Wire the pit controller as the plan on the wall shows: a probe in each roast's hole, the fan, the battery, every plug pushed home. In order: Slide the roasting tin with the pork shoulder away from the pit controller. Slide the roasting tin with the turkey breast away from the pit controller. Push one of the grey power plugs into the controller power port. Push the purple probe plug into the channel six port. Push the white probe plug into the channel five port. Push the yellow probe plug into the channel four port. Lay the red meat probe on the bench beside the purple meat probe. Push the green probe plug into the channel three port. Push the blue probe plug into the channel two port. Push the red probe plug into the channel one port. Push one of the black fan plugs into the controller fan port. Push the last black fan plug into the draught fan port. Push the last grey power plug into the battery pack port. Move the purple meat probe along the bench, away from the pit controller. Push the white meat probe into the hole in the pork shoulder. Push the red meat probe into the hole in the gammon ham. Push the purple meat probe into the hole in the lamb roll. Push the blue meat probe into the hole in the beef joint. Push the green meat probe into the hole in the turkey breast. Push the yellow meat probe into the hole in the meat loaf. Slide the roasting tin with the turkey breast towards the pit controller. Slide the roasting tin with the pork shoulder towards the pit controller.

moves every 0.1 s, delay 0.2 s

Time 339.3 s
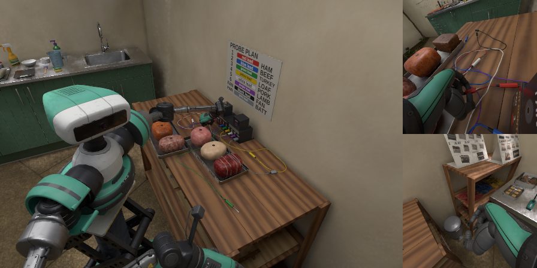C535 R519666337530581551584503446011t517528606i517566608m506544574r490540566l479539560e407645289 L509717588512595529595497469000t517463605i519443608m506457564r490459557l479460552e450662534

L500498500500501500500
L502494497498504498500r500499499l500499499
L505488492497507496500
L508482488496511494500
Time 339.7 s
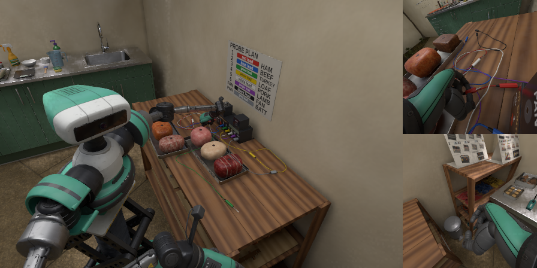C535 R519666337530581551584503446011t517528606i517566608m506544574r490540566l479539560e407645289 L509717588512595528595497468000t517463605i519443608m506456563r490458557l478459552e449661535

L510478484494514492500
Re501500500 L511475483493516492500e483447509
L511475482493516492500e485446504
L511475482492515491500
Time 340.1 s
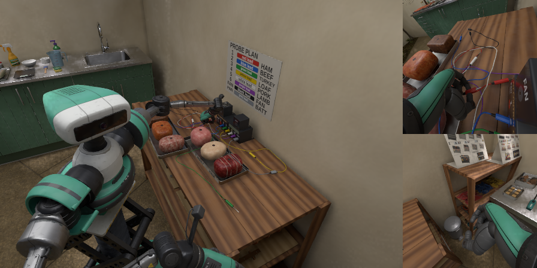C535 R519666337530581551584503446011t517528606i517566608m506544574r490540566l479539560e407645289 L513710583525595519588486454000t517463605i519443608m506456563r490458556l478458551e443646539

L511475483492515491500
L511476483492516492500
L512476484493516492500
L512476484493516491500
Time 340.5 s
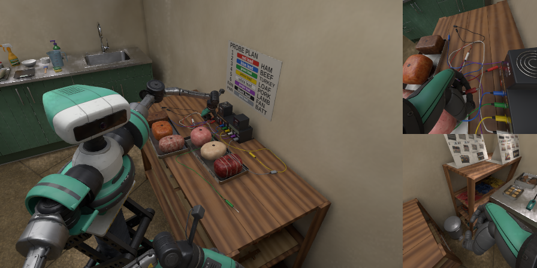C535 R519666337530581551584503446011t517528606i517566608m506544574r490540566l479539560e407644289 L518700575538592503573472438000t517463605i519443608m506456563r490458556l478458551e437630539

L512477484493515492500
L509481487494512493500
L507486490496509495500
L504492495498505497500
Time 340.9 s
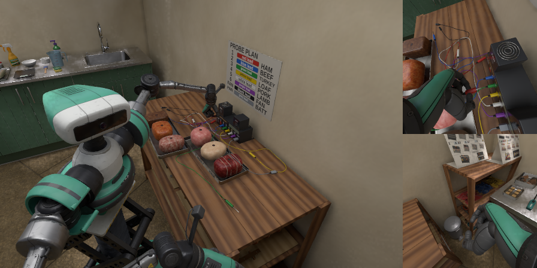C535 R519666337530581551584503446011t517528606i517566608m506544574r490540566l479539560e407644289 L523691567547587485555458428000t517463605i519443608m506456563r490458556l478458551e432625539

hold
hold
hold
hold
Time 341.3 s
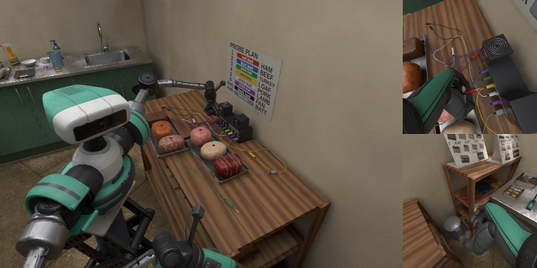C535 R519666337530581551584503446011t517528606i517566608m506544574r490540566l479539560e407644289 L525688565549585480549454426000t517463605i519443608m506456563r490458556l478458551e431624539

hold
B497503500
B492509500
B485516500
B479523500
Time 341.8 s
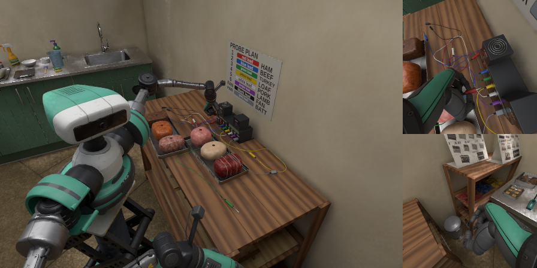C535 R518667338529580552584504446011t517528606i517566608m506544574r490540566l479539560e406644291 L524688566549585480549455426000t517463605i519443608m506456563r490458556l478458551e430624541

B474528500
B471532500
B469535500
B467537499
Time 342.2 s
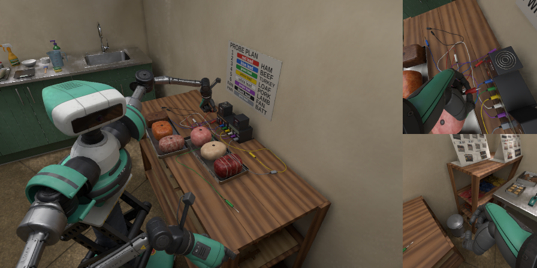C535 R510666351530581551584503446011t517528606i517566608m506544574r490540566l479539560e399644303 L516688580549585480549454426000t517463605i519443608m506456563r490458556l478458551e423624553

B467536499
B468535500
B471532500
B474528500
